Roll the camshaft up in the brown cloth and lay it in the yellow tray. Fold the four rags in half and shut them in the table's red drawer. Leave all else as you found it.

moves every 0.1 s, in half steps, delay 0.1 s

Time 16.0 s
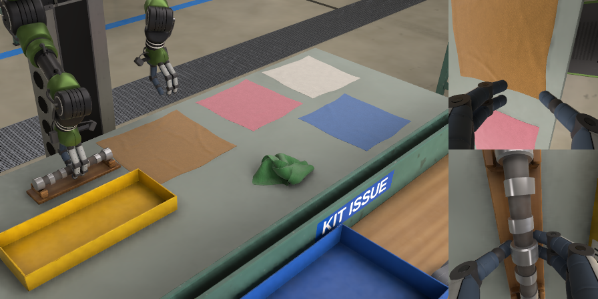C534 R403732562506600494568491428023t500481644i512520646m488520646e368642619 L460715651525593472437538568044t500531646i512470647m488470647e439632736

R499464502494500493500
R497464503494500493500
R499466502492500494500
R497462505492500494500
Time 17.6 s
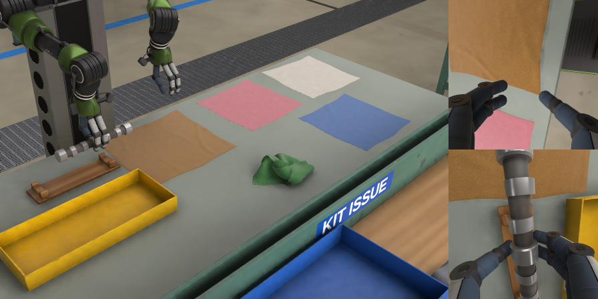C534 R418720578516597483567476429023t500481644i512520646m488520646e355640627 L461717657522594475436533569044t500531646i512470647m488470647e433631736

R574498581 L509512531503500503500
R577498583504500501500 L509510529505500503500
R575500583504500501500 L508510525
R574500581504500501500 L507508521504498501500
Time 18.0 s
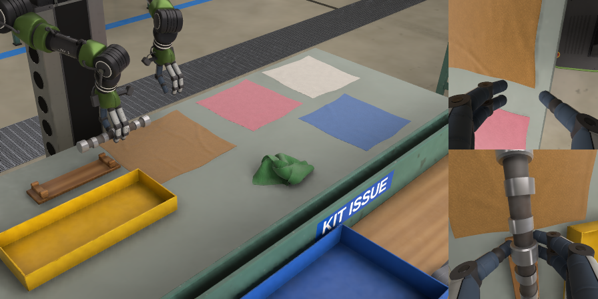C534 R430720591515597483567478429023t500481644i512520646m488520646e357641621 L463719662520595477435531570044t500531646i512470647m488470647e428630735

R569502576t500529486 L504506518503498503500
R563502569502500501500 L503504512503500503500
R555502561502500501500 L502502508502500501500
R547502553505500503500
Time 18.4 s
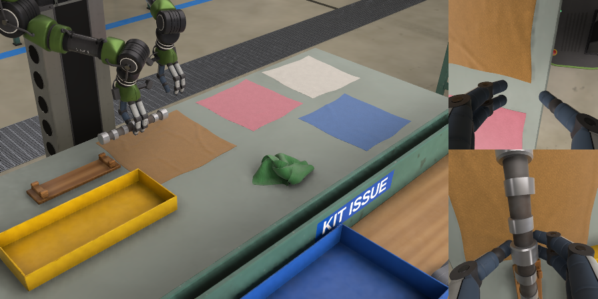C534 R442721604514598485567479429023t500481644i512520646m488520646e364642616 L464720665519596479434528570044t500531646i512470647m488470647e425630734

R541504542507500504500
R535506535510500506500
R530510530510500508500
R527512529510500508500
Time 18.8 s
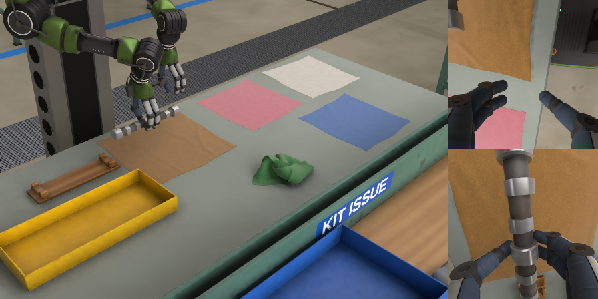C534 R449723612511599487567483428023t500481644i512520646m488520646e372642615 L464721665519596480435528570044t500531646i512470647m488470647e425630733

R524514525510500508500
R522518524510500508500
R519520520510500508500
R516522517510500508500
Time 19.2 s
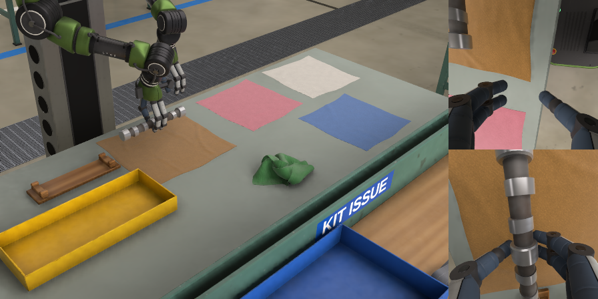C534 R454727616507600493568491427023t500481644i512520646m488520646e380642614 L464721665519596480435528570044t500531646i512470647m488470647e425630733

R513524513510500508500
R508524508508500508500
R503516503506500507500
hold
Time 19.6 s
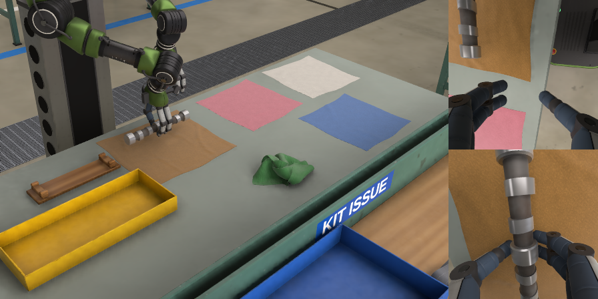C534 R456732618502600499568498427023t500481644i512520646m488520646e389640613 L464721665519596480435528570044t500531646i512470647m488470647e425630733

hold
hold
hold
hold
hold
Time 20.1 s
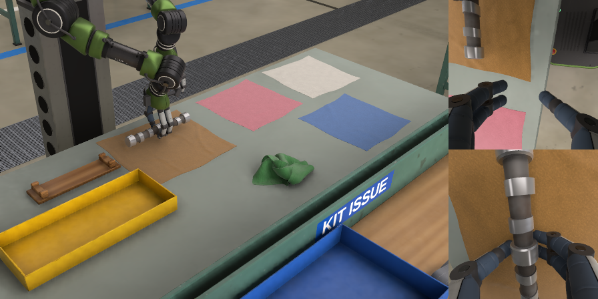C534 R456733619500600500568500427023t500481644i512520646m488520646e391640613 L464721665519596480435528570044t500531646i512470647m488470647e425630733

R496496501 L496498499
hold
Rm500474488
R498496500
hold
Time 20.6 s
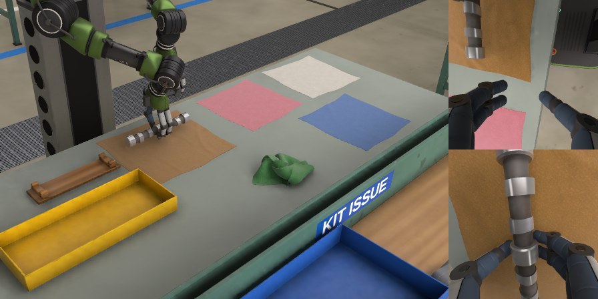C534 R456734619500600500568500427023t500481644i512520646m488520646e391640613 L464721665519596480434528570044t500531646i512470647m488470647e425630734

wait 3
R498496500
R498498500
R498500500
hold
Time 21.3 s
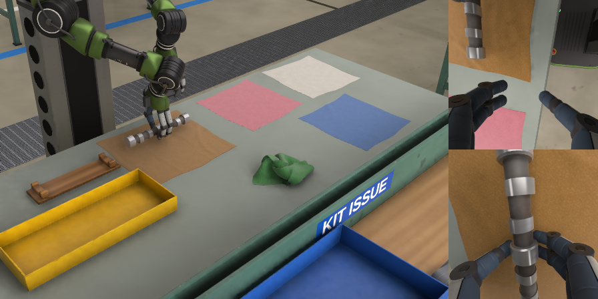C534 R456734619500600500568500427023t500481644i512520646m488520646e391640613 L464721665519596480435528570044t500531646i512470647m488470647e425630734

R498500500
hold
R499500502
R499498502
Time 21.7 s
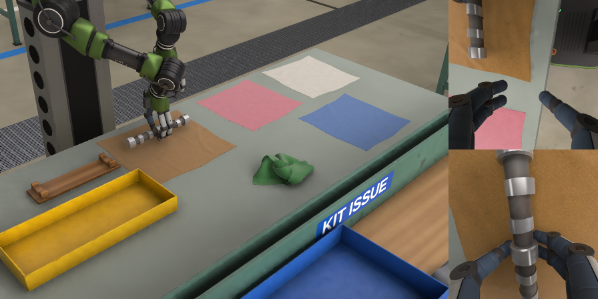C534 R456735619500600500568500427023t500481644i512520646m488520646e392640613 L464721665519596480435528570044t500531646i512470647m488470647e425630734

R499500502
R498500500
R498500500
R498500500
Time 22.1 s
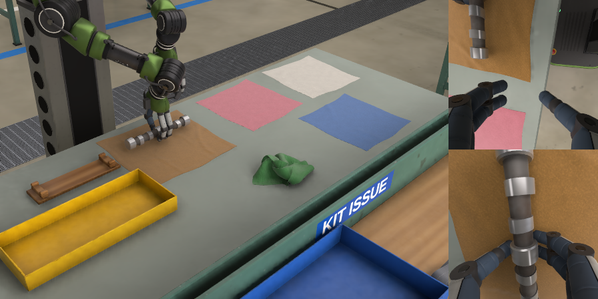C534 R456736619500600500568500427023t500481644i512520646m488520646e392640613 L464721665519596480435528570044t500531646i512470647m488470647e425630734

hold
R500498500
R498500500t500530484m500475490
hold
R498494500
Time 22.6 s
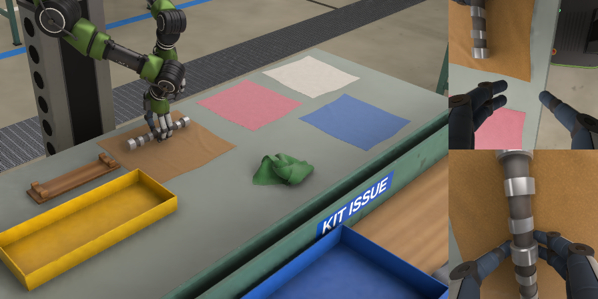C534 R456737619500600500568500427022t500481644i512520646m488520646e393639613 L464720665519596480435528570044t500531646i512470647m488470647e425630734

hold
hold
hold
hold
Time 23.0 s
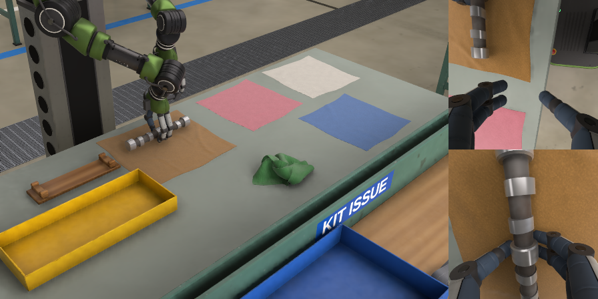C534 R456737619500600500568500427022t500481644i512520646m488520646e393639613 L464721665519596480435528570044t500531646i512470647m488470647e425630734

hold
R498500500
Rt500523489i500481493m500481493
Rt500506497i500496498m500496498
Rt500490501i500509500m500509500
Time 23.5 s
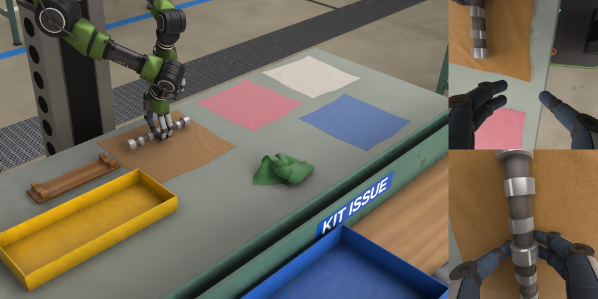C534 R456737619500600500568500427023t500480644i512520646m488520646e393639613 L464720665519596480435528570044t500531646i512470647m488470647e425630734

Rt500487501i500512500m500512500
Rt500486501i500513501m500513501
Rt500489501
Ri500503501m500503501
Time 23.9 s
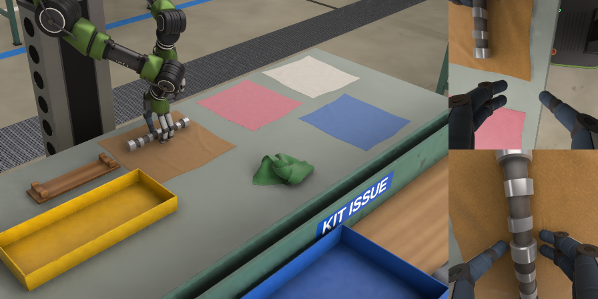C534 R456737619500600500568500427044t500469645i512530646m488530646e393639613 L464721665519596480435528570044t500531646i512470647m488470647e425630734

Rm500502500
Rt500502500i500499500m500499500
Rt500509498i500495499m500495499
Rt500515497i500490498m500490498
Rt500514497i500490498m500489498
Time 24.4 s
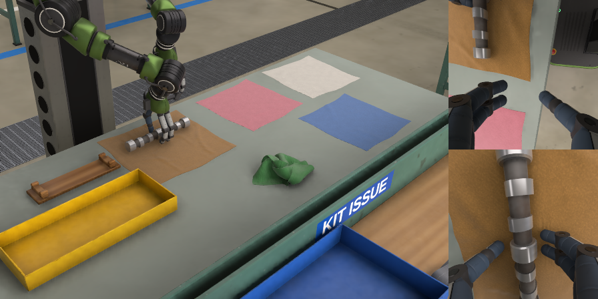C534 R456737619500600500568500427048t500466645i512531646m488531646e393639613 L464721665519596480435528570044t500531646i512470647m488470647e425630734

R498498500t500507499i500493499m500493499
Ri500497500m500497500
R498492500499500496500t500495502i500502501m500502501
R498484500497500495500i500502501
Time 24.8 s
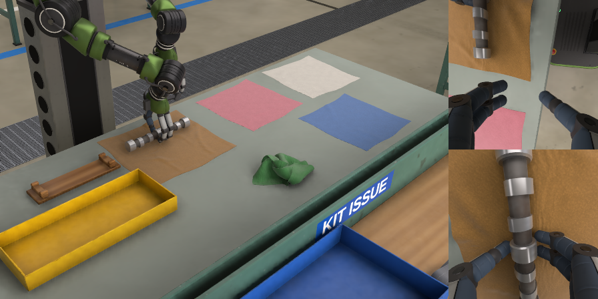C534 R456737619500600500568500427030t500476644i512524645m488524645e393639613 L464720665519596480435528570044t500531646i512470647m488470647e425630734

R498472500494500493500
R496462501492500492500t500497501i500504501m500504501
R496454501490500492500t500495501i500507501m500507501
R496452501490500492500t500495500
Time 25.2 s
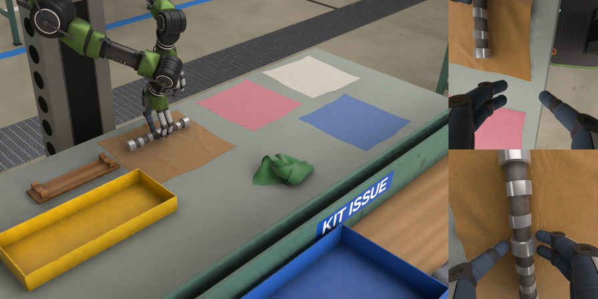C534 R456733619503600497568496427037t500472645i512526646m488526646e388640614 L464720665519596480435528570044t500531646i512470647m488470647e425630734

R498456500490500492500
R498466500492500492500
R492478500494500493500
R483490498
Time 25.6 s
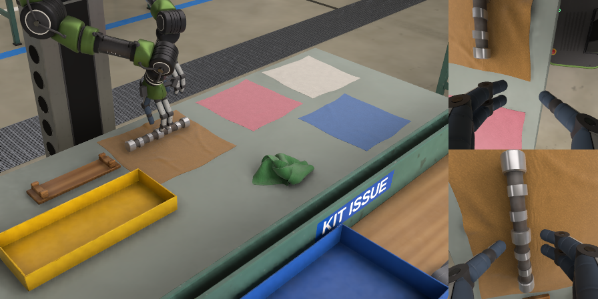C534 R456727619507599492568489427048t500467645i512532647m488532647e382641615 L464720665519596480435528570044t500531646i512470647m488470647e425630734

R468496495
R451500491500500500500
R433502487
R420504484502500501500
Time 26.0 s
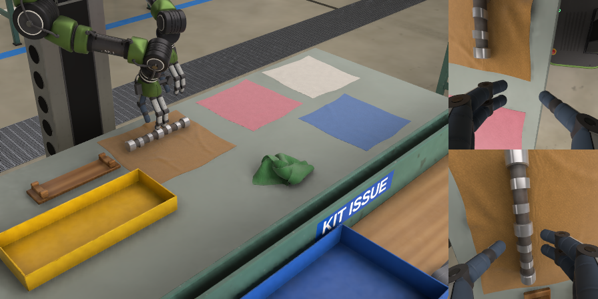C534 R452725618510599490568486428048t500467645i512532647m488532647e376642615 L464720665519596480435528570044t500531646i512470647m488470647e425630734

R410506482
R403506481
R423504487
R454502494
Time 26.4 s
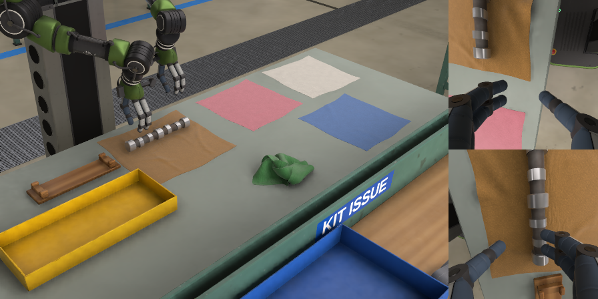C534 R438726615509599492568488427048t500467645i512532647m488532647e363642616 L464720665519596480435528570044t500531646i512470647m488470647e425630734

R483500498
hold
hold
hold
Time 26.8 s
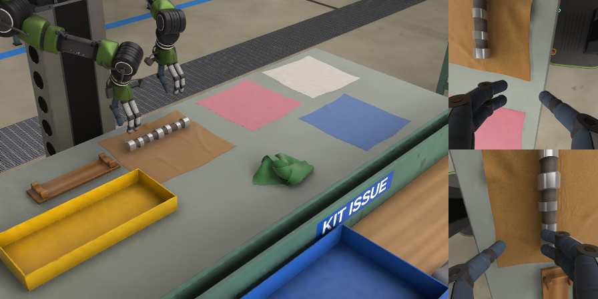C534 R432726614509599492568488427048t500467645i512532647m488532647e358641617 L464720665519596480435528570044t500531646i512470647m488470647e425630734

hold
hold
R500502500
hold
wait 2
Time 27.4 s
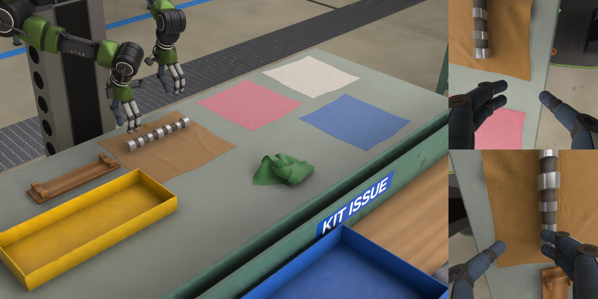C534 R433726614509599491568488427048t500467645i512532647m488532647e358641617 L464720665519596480435528570044t500531646i512470647m488470647e425630734

R483508498503500503500t500502500i500497500m500497500 L498518466508500506500t500497500i500503500m500503500
R467516498506500507500t500505500i500494500m500495500 L499536433516500515500t500496499
R458524495508500508500m500495500 L498548414521500522500t500486496i500510498m500510498
R466524496508500508500t500502500i500499500m500499500 L500548422524500523500t500496499i500503499m500503499
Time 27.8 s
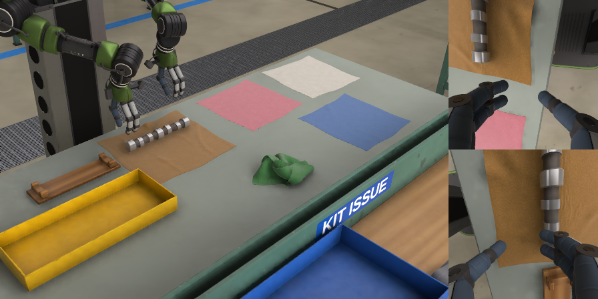C534 R430727614507599493568490427044t500468645i512530647m488530647e358641617 L464723661516597483434524571040t500529646i512472647m488472647e430633729

R479524497506500507500t500507499i500494499m500494499 L499542443519500518500t500489497i500509498m500509498
R487524499503500505500t500502500i500499500m500498500 L498538464513500511500t500506502i500497501m500497501
R494522499503500503500t500506499i500495499m500495499 L495532481508500508500t500506502i500497501m500497501
R496522501503500503500t500499500i500501500m500501500 L495530489506500507500
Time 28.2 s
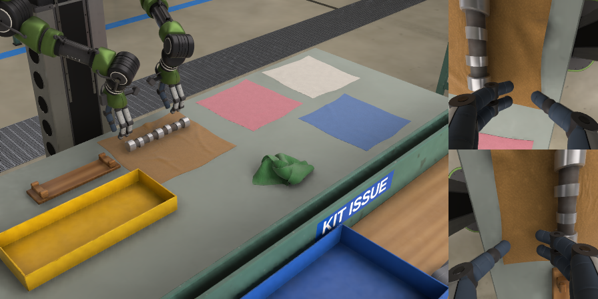C534 R426731613503600496568495427034t500474645i512525647m488525646e358641617 L464731650506600494432508573024t500520643i512479645m488479645e439640713

R498520500503500503500 L498524490506500507500
R498520500503500503500 L498520492505500505500
R498514500 L499512496
Ri500501500
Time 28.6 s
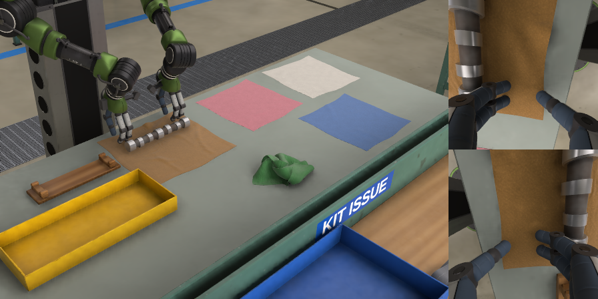C534 R425735614501600498568498427034t500474645i512525646m488525646e361642617 L463735649502600498432503573035t500527645i512475646m488475646e442641707

hold
hold
hold
hold
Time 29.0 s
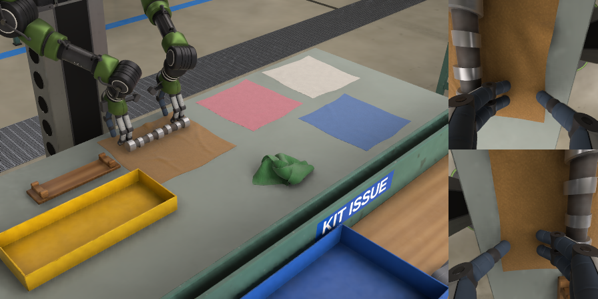C534 R426736613501600499568499427035t500473645i512526646m488526646e361642617 L463736648501600499432502573035t500527645i512475646m488475646e442641706

hold
R500502500 L500502500
R500504500 L500504500
L500506500
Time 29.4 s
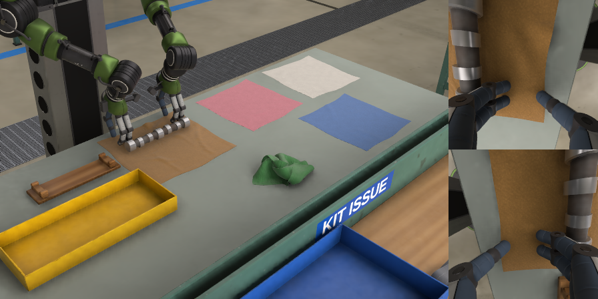C534 R426736613501600499568499427035t500473645i512526646m488526646e361642617 L463736648501600499432502573035t500527645i512475646m488475646e442641706

R498504500
R499506502 L498504500
R499506502
R498506500t500499501
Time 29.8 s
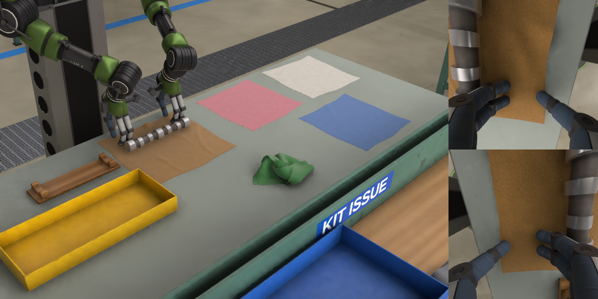C534 R426737614501600499568499427035t500474645i512526646m488526646e362642617 L463737648501600499432502573035t500527645i512475646m488475646e442641706

R498506500
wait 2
R498506500500500500500t500498501 L500502500500500500500t500502501
R498504500502500501500 L500504500503500503500
R498504500503500503500
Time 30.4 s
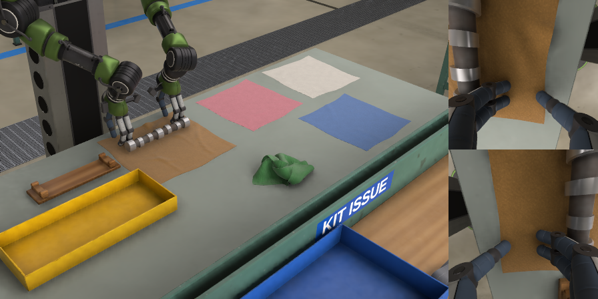C534 R426737614500600499569499427035t500474645i512526646m488526646e362642617 L463737648501600499432501573035t500526645i512475646m488475646e442641706

Rt500497501
R498504500t500497501 Lt500502501
Ri500500501
Rt500498501
Rm500501501 Li500499501m500499501
Ri500501501 Lt500503501
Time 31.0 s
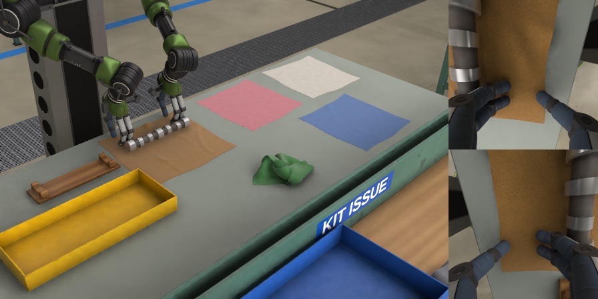C534 R426737613499600500568501427036t500473646i512526646m488526646e363642617 L463737648499600500432499573035t500526646i512475646m488475646e443641704

hold
Rm500501500
Li500498500m500498500
Rt500504500i500496500m500496500 Lt500496500i500504500m500504500
Rt500506500i500495500m500495500 Lt500495500i500505500m500505500
R498504500i500495500 L500502500t500495500
Rt500506500i500495500m500495500 Lt500495500i500505500m500505500
Rt500505500i500495500m500495500 L500504502t500495500i500505500m500505500
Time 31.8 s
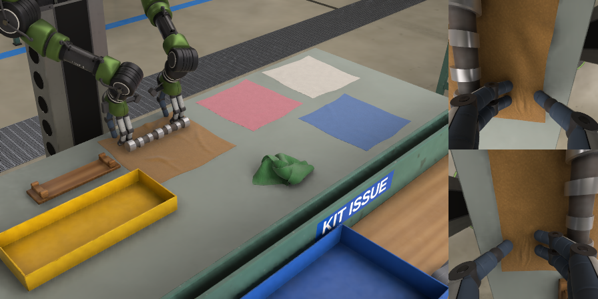C534 R426737613499600500568501427029t500477646i512523647m488523647e363642617 L463737648499600500432499573029t500523646i512477647m488477647e443641705

Rt500505500i500495500m500495500 Lt500495500i500505500m500505500
Rt500505500i500495500m500495500 L499504502t500495500i500506500m500505500
Rt500505500i500495500m500495500 Lt500495500i500505500m500505500
Rt500505500i500495500m500495500 Lt500495500i500506500m500505500
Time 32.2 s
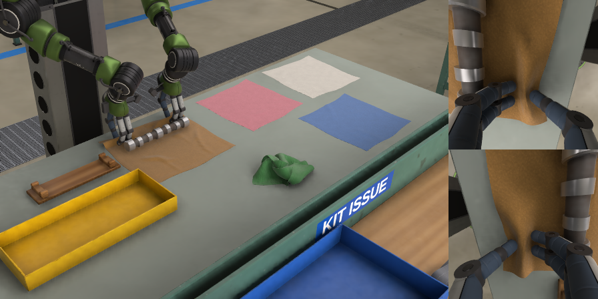C534 R426737613499600500568501427018t500483645i512519647m488518647e363642617 L463737648500600500432500573019t500517645i512482647m488482647e443641705

Rt500505500i500495500m500495500 Lt500495500i500506500m500505500
Rt500505500i500495500m500495500 Lt500496500i500506500m500505500
Rt500505500i500495500m500495500 Lt500496500i500506500m500505500
Rt500504500i500495500m500495500 Lt500496501i500506500m500505500
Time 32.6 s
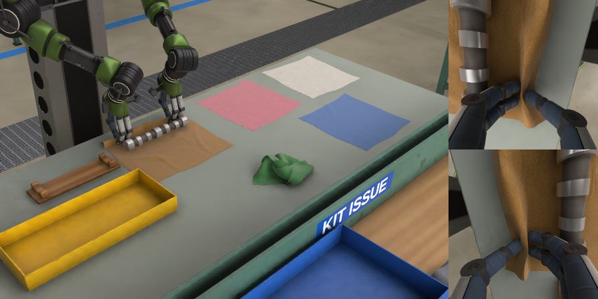C534 R426737613499600500568501427006t500490645i512514647m488512647e363642617 L463737648500600500432500573006t500511645i512488647m488488647e443641705

Rt500504500i500495500m500495500 Lt500496501i500506500m500505500
Rt500504500i500495500m500495500 Lt500495500i500506500m500505500
Rt500504500i500495500m500494500 Lt500494500i500507500m500506500
Rt500501500i500494500m500494500 Lt500499499i500502499m500506499
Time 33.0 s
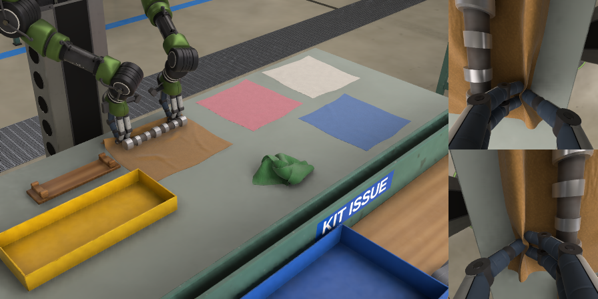C534 R426737613499600500568501427000t500494646i512510647m488508647e363642617 L463736648500600500432500573000t500507646i512492648m488492647e443641705

Rt500502499i500497499m500497499 Lt500497499i500504499m500505499
Rt500515492i500488494m500488494 L499506502t500485492i500514494m500512494
Rt500526484i500479489m500479488 L499504502t500474485i500523489m500521489
R496504501t500533477i500473485m500473484 Lt500466476i500529483m500528483
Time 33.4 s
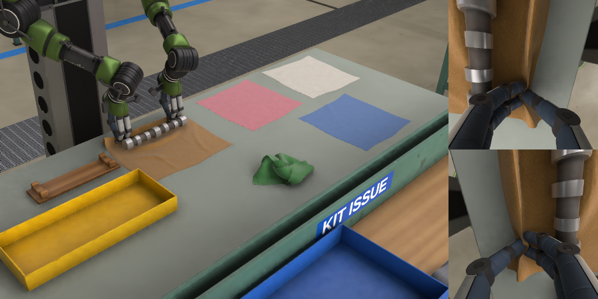C534 R426737613499600500568501427000t500495645i512508647m488506647e363642617 L463736648500600500432500573000t500506646i512493648m488494648e443641705

R498502500 Lm500527484
R500502498 L500504500t500467477
R501504496 L502504500
R503504495 L503504497
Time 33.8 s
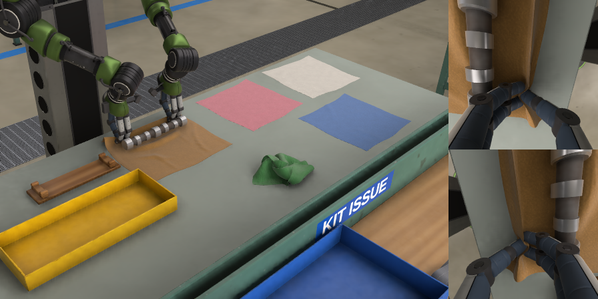C534 R426737613499600500568501427000t500495645i512507646m488506647e364642617 L463737648500600500432500573000t500505646i512494647m488495647e443641705

R503504495 L505504497
R503504495 L505504495
R504504493 L505504495
R504504493 L505504495
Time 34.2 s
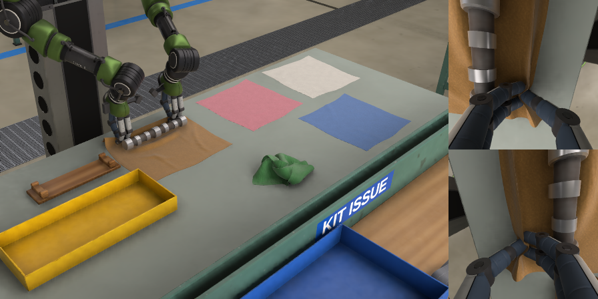C534 R427737613499600500568501427000t500495645i512507646m488506647e364642616 L464737647499600500432500573000t500505646i512494647m488495647e443642704

R504504493 L507504494
R503506495 L507504494
R503504495 L507504494
R503504495
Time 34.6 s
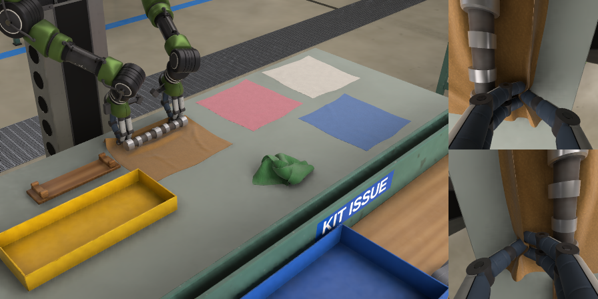C534 R428737612499600500569501427000t500495645i512507646m488506647e365642616 L465737646499600500432500573000t500505646i512494647m488495647e444642703

hold
hold
hold
hold
hold
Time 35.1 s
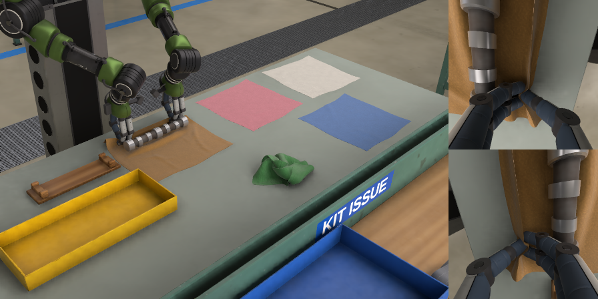C534 R428737611499600500569501427000t500495645i512507646m488506647e366642616 L465737646499600500432500573000t500505646i512494647m488495647e444642702

R500498498500500498500 L501498498500500498500
R500492498497500497500 L501492498
R501486496497500495500 L503486497497500497500
R501480498495502495500 L503482497495500495500
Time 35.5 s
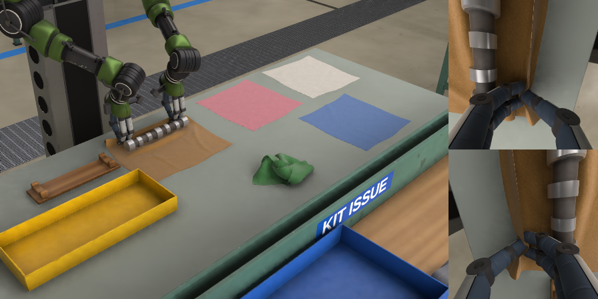C534 R428736611500600500569500427000t500495645i512507646m488506647e365642616 L465736646500600500432500573000t500505645i512494647m488495647e444642702

R501480498495502495500 L503480497495500495500
R501480498495500495500 L501480498495500495500
R503480495495500495500 L503480497497500495500
R504480493495500495500 L505480495497500495500
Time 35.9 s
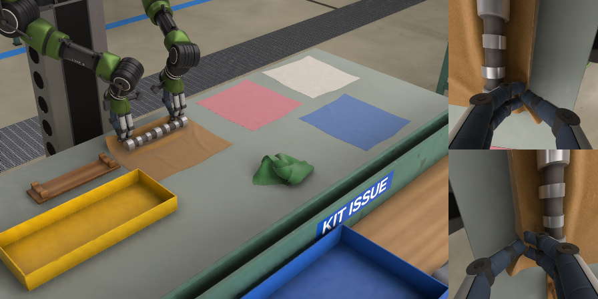C534 R429733610503600497568496427000t500495645i512507646m488506647e362642617 L466733645503600497432504573000t500505645i512494647m488495647e443641705

R506482490495500495500 L506482492495500495500
R508482490495500495500 L508482492
R510484489 L510484491495500497500
R510484489495500497500 L512484489495500495500
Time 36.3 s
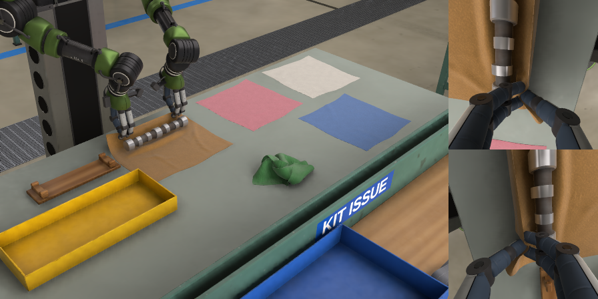C534 R430730609506600494568492427000t500495645i512507646m488506647e361642617 L467730644505600494432508573000t500505645i512494647m488495647e442641706

R511486487497500497500 L512486489
R511488487497500497500 L511488487
R513490485 L513490487
R513492485498500499500 L513492487500500498500
